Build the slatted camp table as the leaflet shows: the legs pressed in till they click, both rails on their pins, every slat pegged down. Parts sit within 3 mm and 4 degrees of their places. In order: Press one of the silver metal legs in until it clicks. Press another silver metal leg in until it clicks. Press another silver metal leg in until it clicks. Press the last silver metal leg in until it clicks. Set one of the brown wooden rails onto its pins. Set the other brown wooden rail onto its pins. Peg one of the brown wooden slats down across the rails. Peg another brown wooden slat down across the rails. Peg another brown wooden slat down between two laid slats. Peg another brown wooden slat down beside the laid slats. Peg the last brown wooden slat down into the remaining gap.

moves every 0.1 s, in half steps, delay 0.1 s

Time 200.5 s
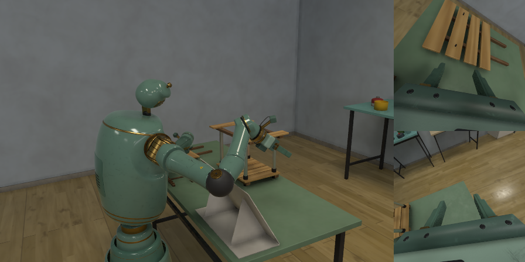C516 R586617567578560516520500402066e513615501 L465682761475565572585479548066e417678701

L466534544508502533500
L477526528505502525500
L489516513504502514500
L497506507501500506500
hold
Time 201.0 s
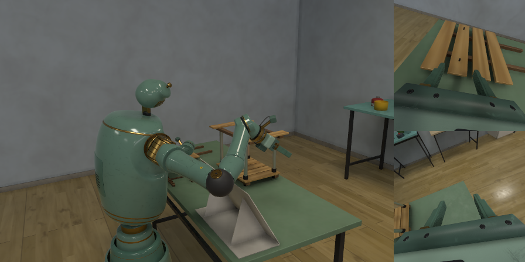C516 R586617567578560516520500402066e513615501 L458689771460551576588500547066e411674709

hold
hold
L488522519503500501500e484486521
L479546538
L478552537503498501500
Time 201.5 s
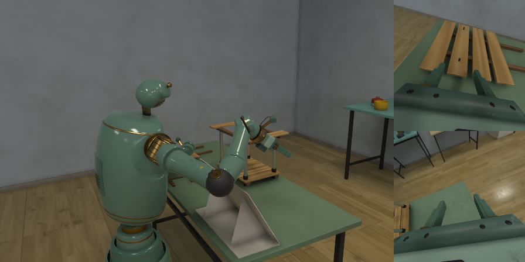C516 R586617567578560516520500402066e513615501 L457691773459550576588501547066e410673711

L489542521
L497526507
L498516501
hold
hold
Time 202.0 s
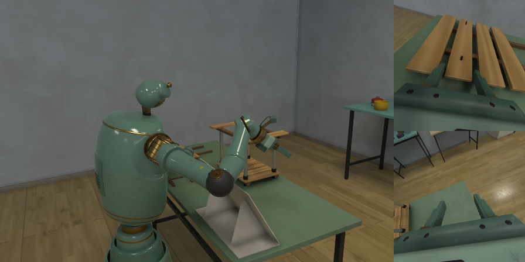C516 R586617567578560516520500402066e513615501 L454701778458549577588500548066e408670715

hold
L500498500500500500481
hold
hold
hold
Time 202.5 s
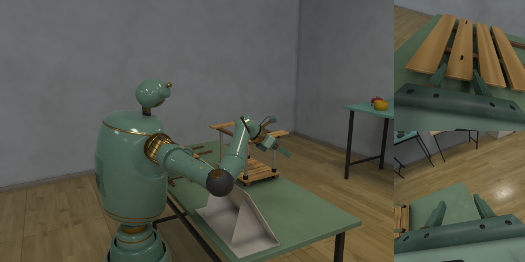C516 R586617567578560516520500402066e513615501 L454701778458549577588500548057e408670715

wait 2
L500478500507500491500
L503456501512498481500
L504430502518498471500
L507414500521498464500
L513396495521496462500
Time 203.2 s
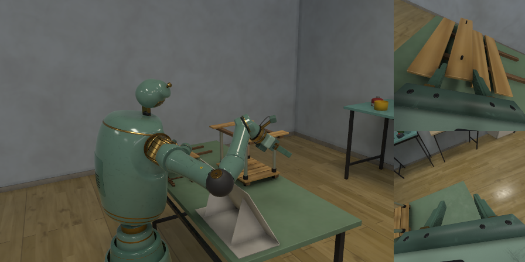C516 R586617567578560516520500402066e513615501 L455691778466548580586482548057e405670714

L520388490520496460500e504500500
L527390486522498459500
L532398483522498459500
L534410480519500458500
L538414477517500458500
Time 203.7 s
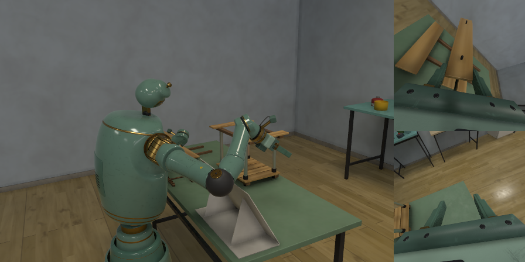C516 R586617567578560516520500402066e513615501 L461664775481543588571444543057e407671714

L540422474517502458500
L542426473516502456500
L544432472514504457500e535498500
L545436471513504455500e536498502
L546440468511504456500e536498497
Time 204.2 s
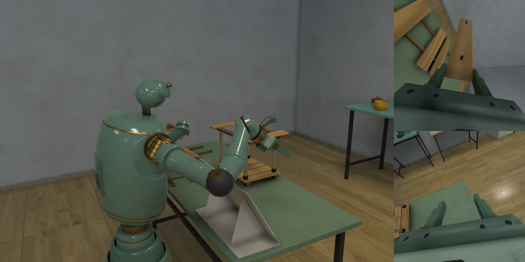C516 R586617567578560516520500402066e513615501 L472645768499536593544416533057e417672712

L545444466511506456500e536498495
L547446465510508454500e534498494
L547448465508508455500e534498494
L548450464507508456500e534496494
L549454461507510456500
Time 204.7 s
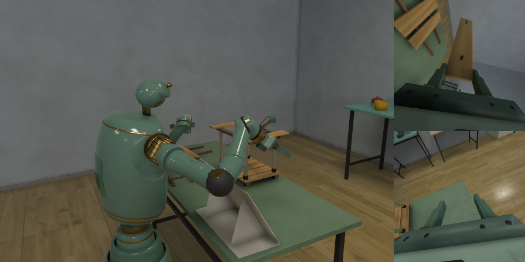C516 R586617567578560516520500402066e513615501 L485631759516526595508403525057e427671710

L548458460506512455500
L548458460504512456500
L548460460504512456500
L550462459502514457500
L550466459500516458500e517496497
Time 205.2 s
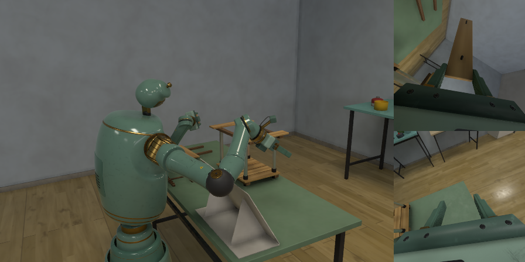C516 R586617567578560516520500402066e513615501 L498620749534512593471407522057e435671707

L549468457499516456500e513496499
L549470457499518456500
L548472455499518459500
L548474455499520459500
L547478454497522460500
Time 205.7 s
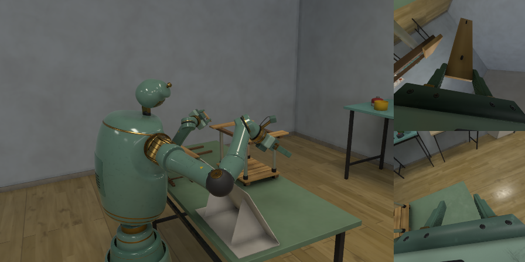C516 R586617567578560516520500402066e513615501 L511613737549497587442424531057e440670705

L547480454494522459500
L547482454494522459500
L546486452495524461500e500500500
L544490453495526464500e498500504
L543494451493528465500e498502501
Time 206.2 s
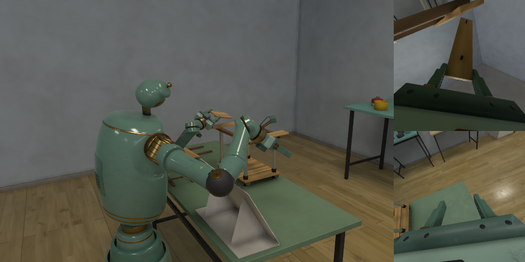C516 R586617567578560516520500402066e513615501 L524608725562481576427451547057e442670703

L543498451493530465500
L543504451491530466500
L541508452491530468500
L539516451491532468500
L536526455491534468500e486506499
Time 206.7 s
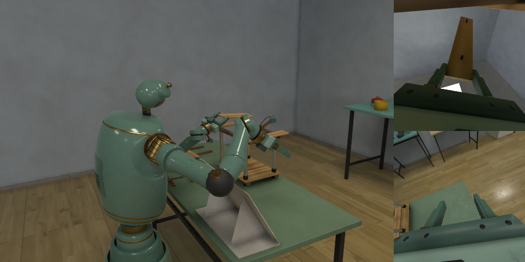C516 R586617567578560516520500402066e513615501 L535609713572465560432478570057e442671701

L533540457490534471500e479508501
L529552462489534474500e477510497
L520560472492528479500e475512496
L510560482495522487500e475508501
L504542491496512493500
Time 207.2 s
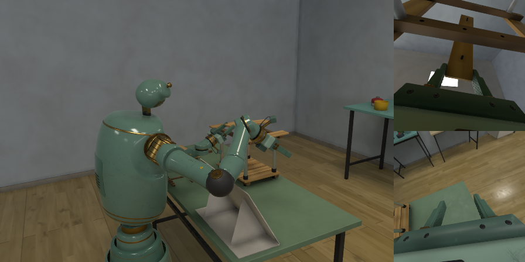C516 R586617567578560516520500402066e513615501 L543622703577452541452498588057e437674701

L501522497498506497500
hold
L500502500501500497500
L498498501501500497500
hold
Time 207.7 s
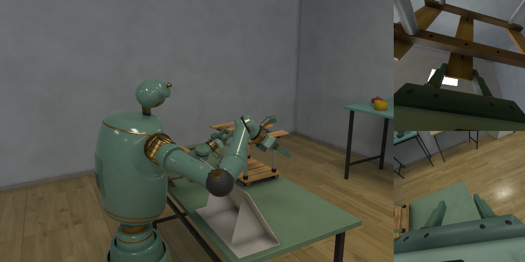C516 R586617567578560516520500402066e513615501 L544627703578450539456500590057e434675701

hold
hold
L500506500503500493500
L500514500506500490500
L500516500
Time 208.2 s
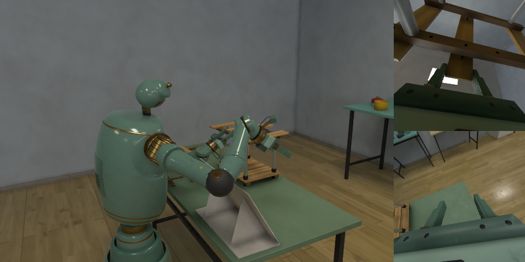C516 R586617567578560516520500402066e513615501 L544627703577448538456500590057e434674701

L500512500
L500512500
L500512500
L498512501501500497500
L497512499
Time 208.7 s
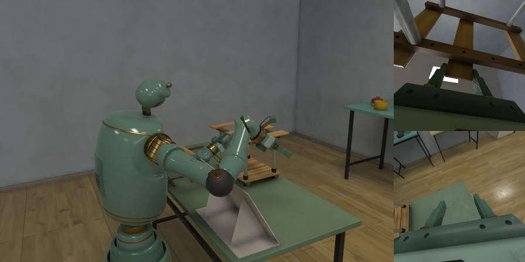C516 R586617567578560516520500402066e513615501 L544631703576446537456500590057e434675701

L499508498
hold
hold
L500500500500500500514
L500500500500500500508
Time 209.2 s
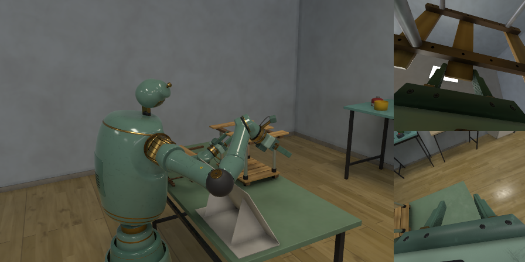C516 R586617567578560516520500402066e513615501 L544633703575446537456500590058e433675701

hold
L497498499
hold
hold
L496502498501502502500
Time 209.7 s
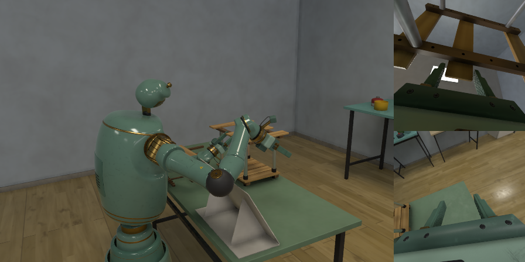C516 R586617567578560516520500402066e513615501 L544633703575446537456500590065e433675701

L478516490501502506500
L458530481504500514500
L455534480508500525500
L464532486511502533500
L471528499514504538500
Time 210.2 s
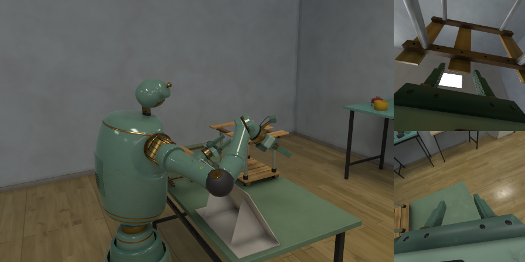C516 R586617567578560516520500402066e513615501 L537639699583455534457490590065e425677701

L474526511515504540500e456478552
L475524520514504538500e462466565
L473526525515504540500e466456572
L472524531513504541500e469448572
L469524535513502541500e471440573
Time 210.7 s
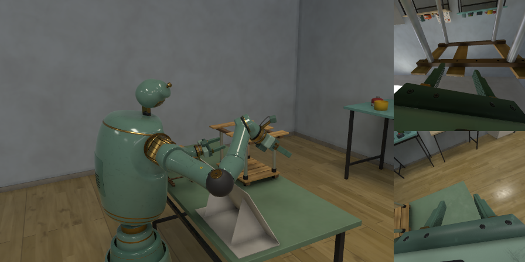C516 R586617567578560516520500402066e513615501 L530646703595483527469466589065e413670714

L469524537513502541500
L466526541513504541500
L464524545513504541500
L462524546513502541500
L460522547513502541500
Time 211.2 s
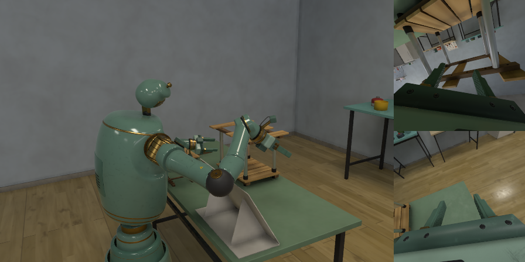C516 R586617567578560516520500402066e513615501 L521652713596516524487447584065e405653732

L458522551513502541500
L455522550513504541500
L454524551513504541500
L452522552512502539500
L448522554513502541500
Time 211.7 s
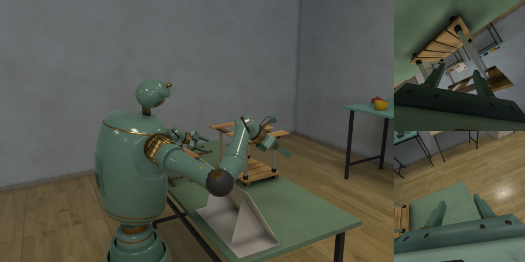C516 R586617567578560516520500402066e513615501 L510658726585546526511437577065e398632742

L447522555513502541500
L447520555513504541500
L445520556513504541500
L440520556513502541500
L438520556513502541500
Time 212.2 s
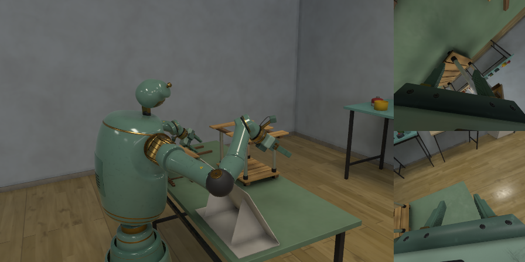C516 R586617567578560516520500402066e513615501 L496664741564570531536437568065e392617744

L437520558515502540500
L437520558515502540500
L433520559513502541500
L433518559513502541500
L430516558513502541500
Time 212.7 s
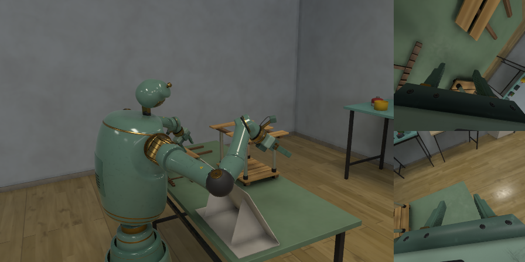C516 R586617567578560516520500402066e513615501 L479669756537585539559447560065e389611744

L428516559513502541500
L426518560515502540500
L425518561515502540500
L422518560515502540500
L417518561515502540500
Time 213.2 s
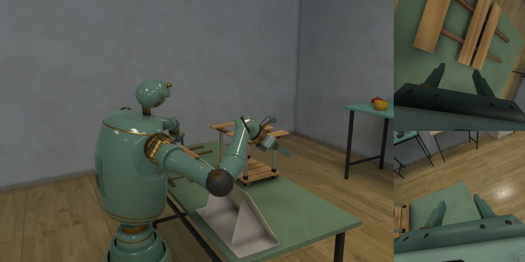C516 R586617567578560516520500402066e513615501 L460674771506587548577465553065e387609743

L417518561515502540500
L415518560514502543500
L412520559514504543500
L409522561515504540500
L410526560513502537500
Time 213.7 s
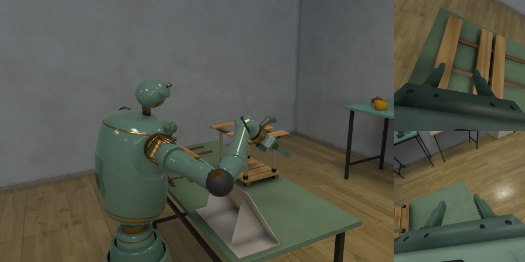C516 R586617567578560516520500402066e513615501 L438679787477578559587490548065e386608743

L426530548510500524500
L448532533504500511500
L471522517
L488510507
hold
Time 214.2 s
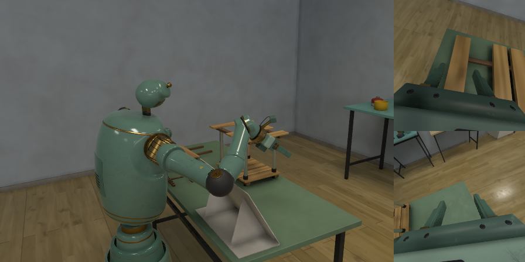C516 R586617567578560516520500402066e513615501 L424686797466570562588501547065e385609743

hold
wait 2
L499524505502502499500
L494548510502502496500
L494556510
L495546508
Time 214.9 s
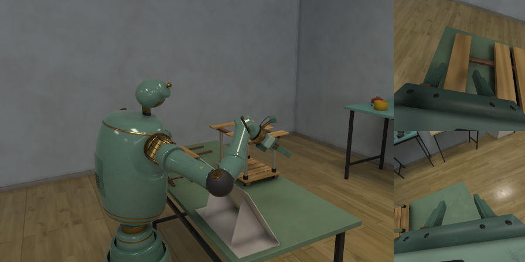C516 R586617567578560516520500402066e513615501 L424691798467570563588499547065e386611743

L498530504
L501516502502500499500
L500506500
hold
hold
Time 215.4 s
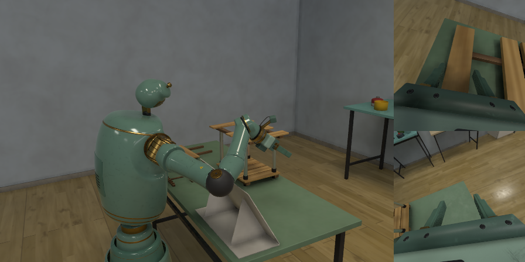C516 R586617567578560516520500402066e513615501 L423698799467570564588498547065e387616743

hold
L500500500500500500481
hold
hold
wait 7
L502474499491504496500
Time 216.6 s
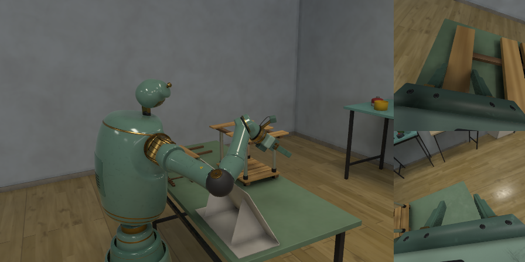C516 R586617567578560516520500402066e513615501 L423698799467570564588498547057e387616743

L506446499483508494500
L521424504478514490500
L537418508475518489500
L555412509478522490500
L563406509482522492500
